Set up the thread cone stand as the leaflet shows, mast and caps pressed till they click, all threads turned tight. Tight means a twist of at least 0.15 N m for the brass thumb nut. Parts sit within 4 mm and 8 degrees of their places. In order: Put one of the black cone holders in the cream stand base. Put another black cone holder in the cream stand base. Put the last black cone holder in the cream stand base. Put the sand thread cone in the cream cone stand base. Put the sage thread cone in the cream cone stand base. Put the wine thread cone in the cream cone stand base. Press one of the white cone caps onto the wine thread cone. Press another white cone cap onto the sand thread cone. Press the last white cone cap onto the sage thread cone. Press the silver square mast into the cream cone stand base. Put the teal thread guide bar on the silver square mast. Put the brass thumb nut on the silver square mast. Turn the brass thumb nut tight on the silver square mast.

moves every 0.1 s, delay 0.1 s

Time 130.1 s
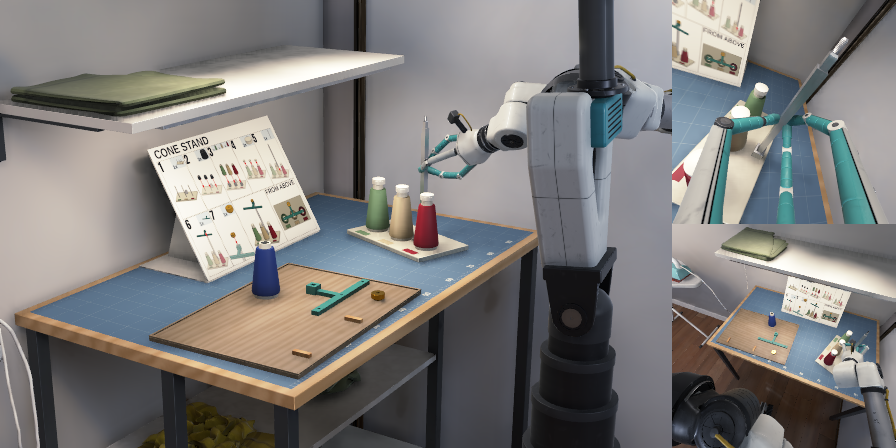C517 R552646842442548566576503565005t500488699i506506698m499506698e680601772

R501497498
hold
hold
Rt500532486i464477479m533477479
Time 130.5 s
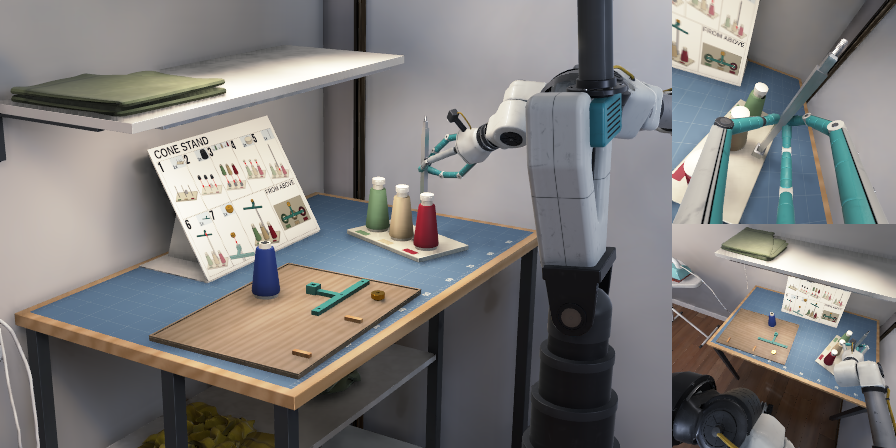C517 R552646842443548566576503565005t500488699i505506698m499506698e680601772

Rt500511496i487492494m512492494
Rt500499500i501500500m499500500
Rt500499500i501500500m499501500
Rt500499500i501500500m499501500
Rt500499500i501501500m499501500
Rt500495500i506503500m494502500
Rt500488500i514506500m486505500
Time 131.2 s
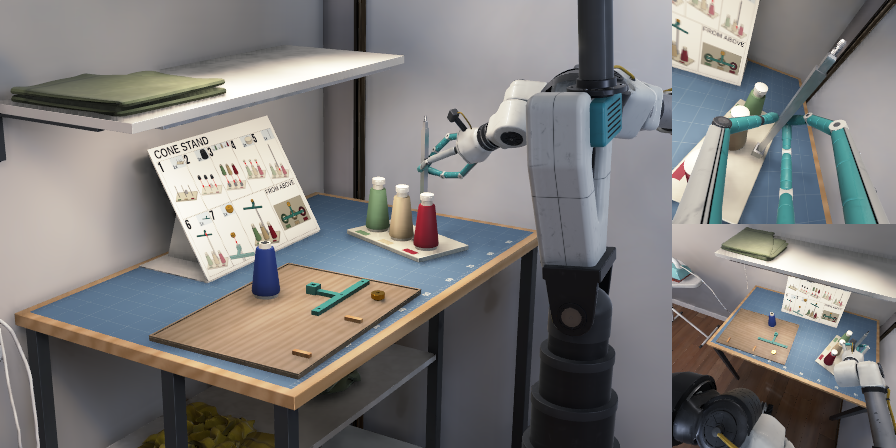C517 R552646842443549566576502565011t500484700i507507699m496508699e680600772

R501498498t500485500i517507500m481507500
R503497496t500491500
R508492489t500498500m492503500
R513487480m497500500
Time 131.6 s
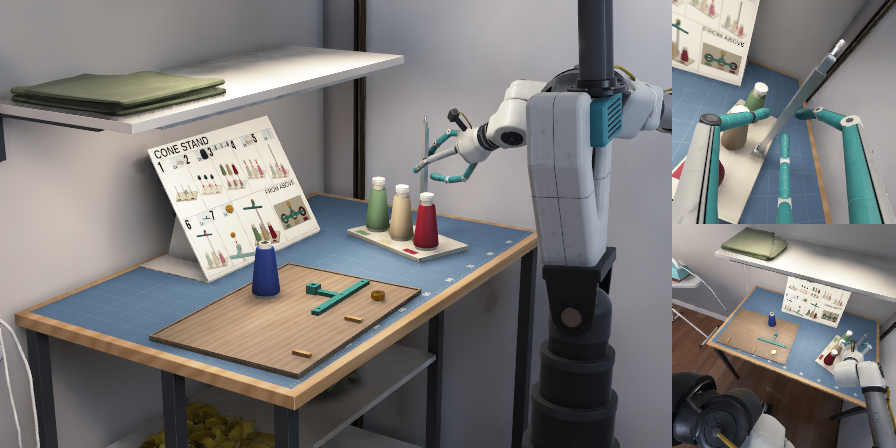C517 R552645841443548566576502565046t500469700i525515699m477515699e681600771

R514483464498501498500
R510481449495501496500e511498487
R497486439491502493500e498496505
R484493434487502490500e478490527
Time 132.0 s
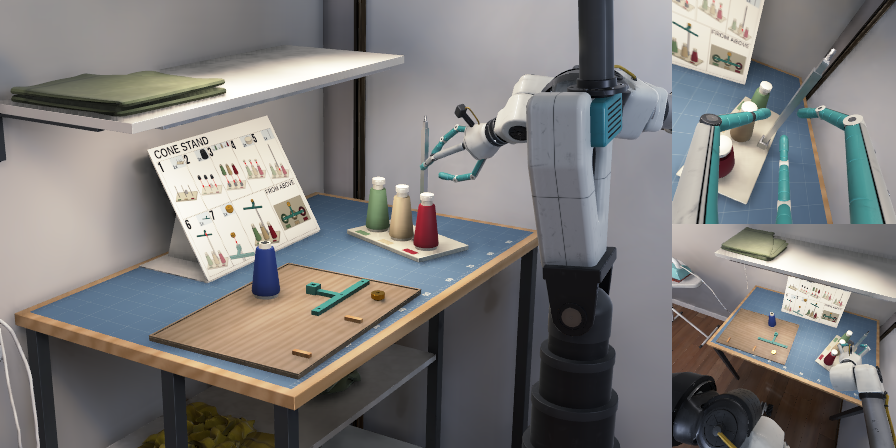C517 R556641831444551565577502564046t500470700i526515699m475514699e684600767

R471501435485502489500e457481547
R464506437484503487500e440471561
R460510438484503487500e425465564
R459512440484503487500
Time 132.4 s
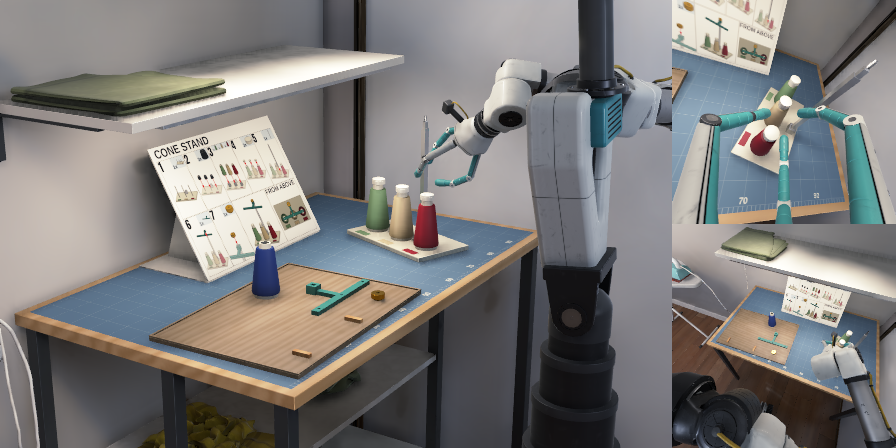C517 R550642813451565558578503562046t500470700i526515699m475514699e674596778

R459515441483503487500
R459517442483503487500
R459519442483503487500
R459521442483503487500
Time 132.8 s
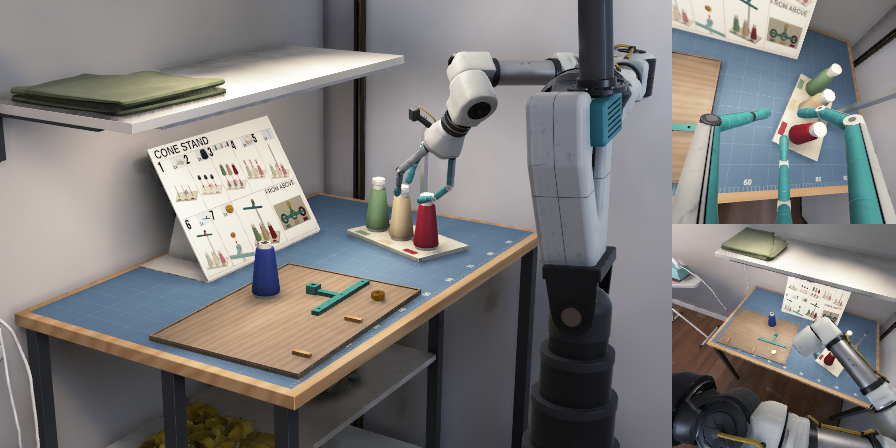C517 R537648792464581546581503559046t500470700i526515699m475514699e639578798

R458522442483502488500
R459524443483502489500
R459526443484502489500e416486500
R459527444484503489500e419493495
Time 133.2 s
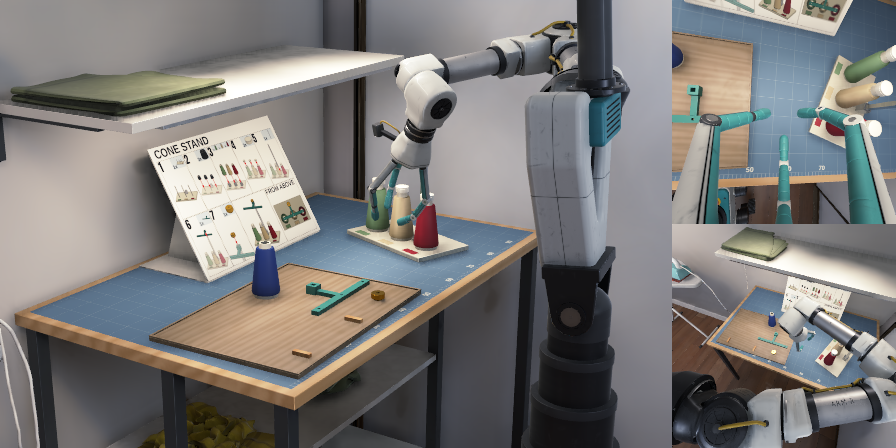C517 R525656774477592532583502556046t500470700i526515699m475514699e609570801

R459528444484503489500e423500491
R459529445483503490500e429507487
R460529446483502490500
R462529448484502491500
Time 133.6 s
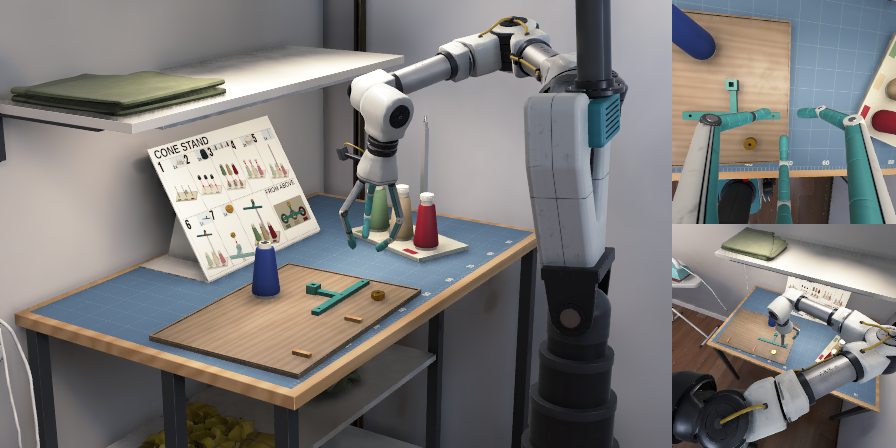C517 R515665759488598519585500553046t500470700i526515699m475514699e590570799

R467526454486502492500
R474521463489502494500
R483513475492501496500
hold
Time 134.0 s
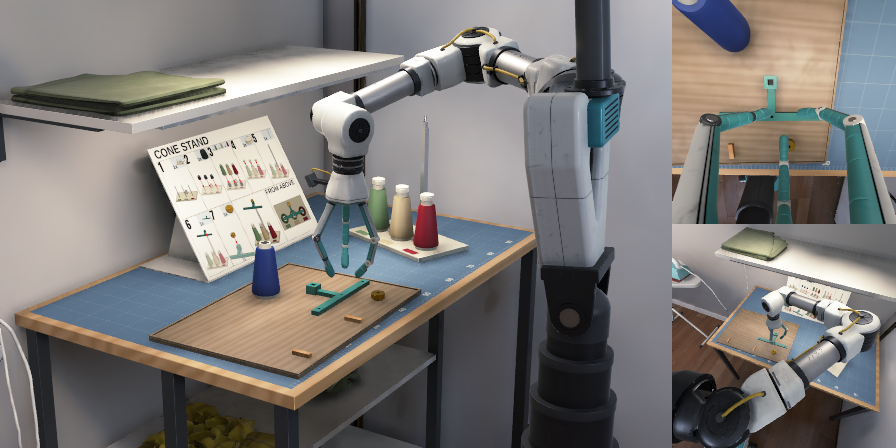C517 R505674742499600503586500551046t500470700i526515699m475514699e571576792

hold
hold
hold
hold
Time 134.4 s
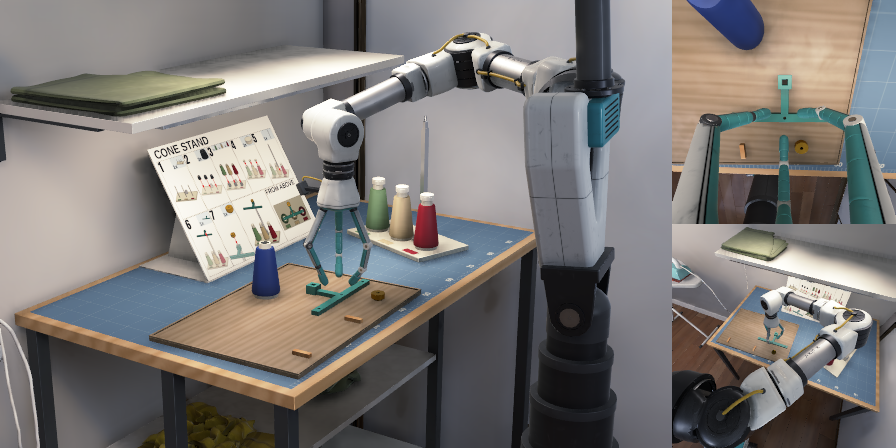C517 R503675740500600500586500551046t500470700i526515699m475514699e570576792

R501509499t500505500i497498500m504498500
R501519499
R501526499t500505500i497498500m504498500
R500525499t500505500i497498500m504498500
R501517499t500505500i497498500m504498500
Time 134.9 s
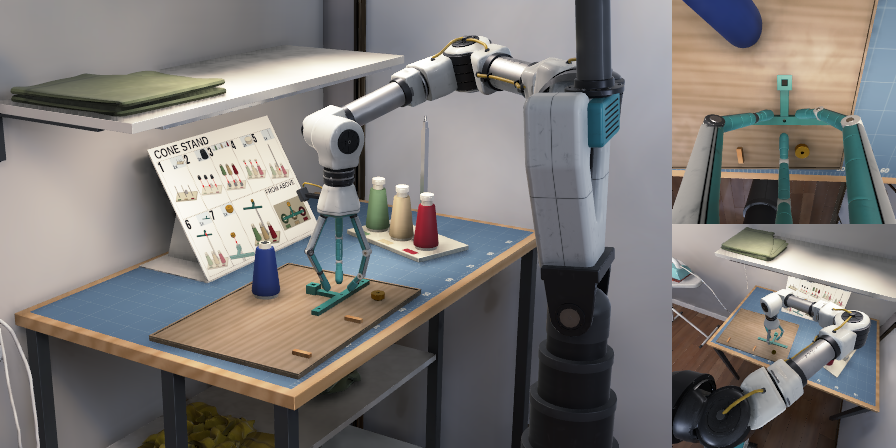C517 R503679740500600500586500551038t500475700i523513699m479512699e570579792

Rt500505500i497498500m504498500
R501503499t500505500i497498500m504498500
Rt500505500i497498500m503498500
Rt500505500i497498500m504498500
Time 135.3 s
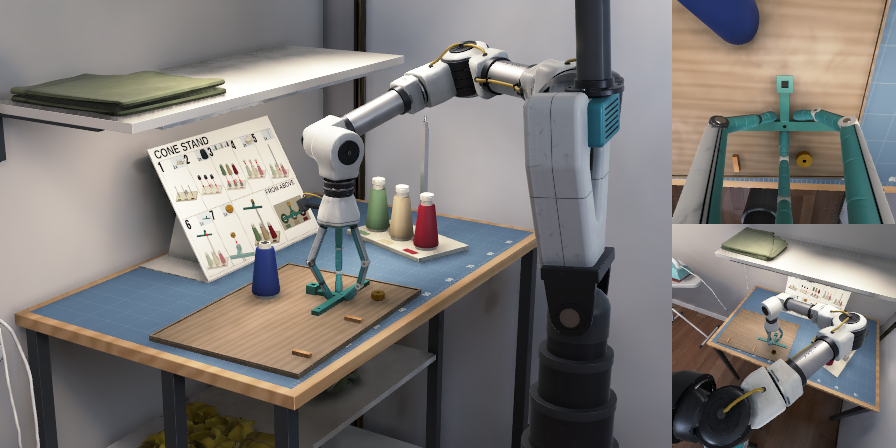C517 R503683740500600499586501551026t500482700i519511699m484510699e569581791

Rt500505500i497498501m504497500
Rt500501500i497498501m499500500
Ri496498500
Rt500499500i495498500
